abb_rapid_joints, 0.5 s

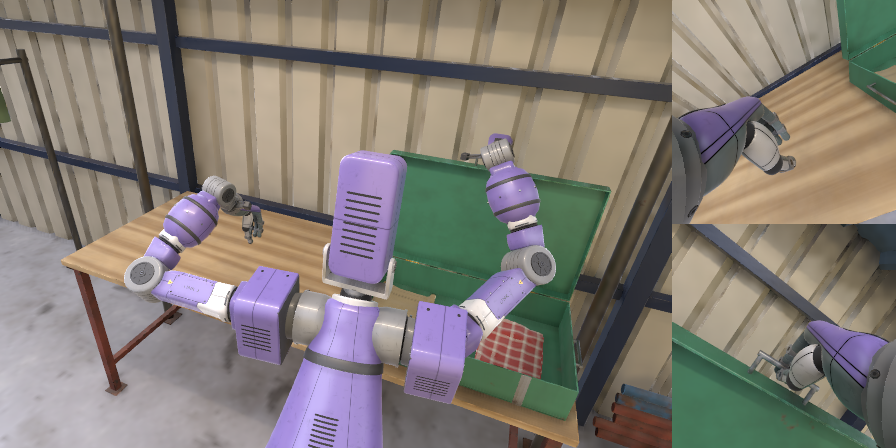R joints 144 41 -55 76 44 -75 32, 698 -290 515, 64 -10 -76, 75 -11 65, 0, tips 15 43 122, 21 49 125, 5 44 123, -12 49 120. L joints 128 95 -59 115 99 -83 18, 430 387 263, -1 -10 -99, -99 10 0, 27, tips 15 -26 124, 21 -68 125, 4 -68 125, -13 -69 122. Torso joints 263. Base. Camera -612 -125 947, 85 20 -48, 26 -97 4
T_ROB_R: MoveAbsJ [143.8,41.0,-55.2,76.3,43.7,-75.0,32.2], vmax, fine, tool0;
T_ROB_R: g_MoveTo 0.0;
T_ROB_R: Set_thumb [15.1,42.6,122.3];
T_ROB_R: Set_index [21.1,49.3,125.2];
T_ROB_R: Set_middle [4.6,44.1,122.7];
T_ROB_R: Set_ring [-11.7,49.3,120.2];
T_ROB_L: MoveAbsJ [128.2,94.9,-58.9,114.5,98.9,-82.6,18.4], vmax, fine, tool0;
T_ROB_L: g_MoveTo 27.2;
T_ROB_L: Set_thumb [14.6,-25.7,124.4];
T_ROB_L: Set_index [21.0,-67.6,125.3];
T_ROB_L: Set_middle [4.2,-68.1,125.3];
T_ROB_L: Set_ring [-12.8,-68.7,121.7];
Set_torso [263.3];
Set_base [0.0,0.0,0.0];

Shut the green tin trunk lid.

T_ROB_R: MoveAbsJ [144.5,46.9,-54.9,89.8,45.9,-81.7,38.0], vmax, fine, tool0;
T_ROB_R: Set_thumb [22.1,76.6,102.3];
T_ROB_R: Set_index [18.1,23.6,110.5];
T_ROB_R: Set_middle [5.2,36.1,117.7];
T_ROB_R: Set_ring [-11.4,47.2,119.3];
T_ROB_L: g_MoveTo 27.6;
T_ROB_L: Set_thumb [14.4,-25.0,124.6];
T_ROB_L: Set_index [20.5,-67.9,125.8];
T_ROB_L: Set_middle [4.2,-68.6,125.7];
T_ROB_L: Set_ring [-12.2,-67.9,122.1];
